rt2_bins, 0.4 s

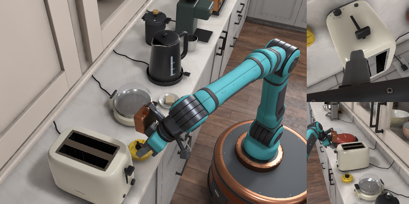R 449 707 222, 55 22 -81, 1 96 27, 0. Camera 183 1254 1059, 27 -65 -71, -92 -38 0

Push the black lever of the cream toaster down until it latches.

0 136 145 96 128 128 128 255
